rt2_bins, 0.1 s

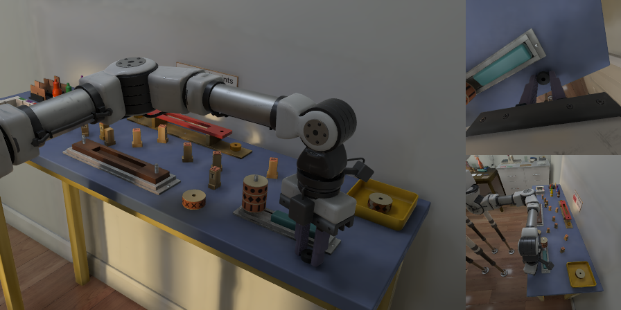R 665 -337 17, 0 -1 -100, -14 -99 1, 24. Camera 135 -619 475, 68 59 -44, 67 -74 5

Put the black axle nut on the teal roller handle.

0 128 129 137 128 128 132 205
